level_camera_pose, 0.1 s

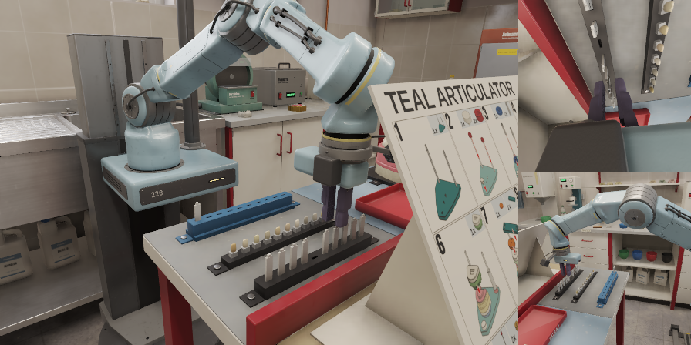R 114 212 442, -1 100 0, -61 -1 79, 14. Base. Camera 283, 0 32 95, 100 -1 0
R529553361499600500439499579014 B500500500

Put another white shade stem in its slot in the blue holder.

R528556361
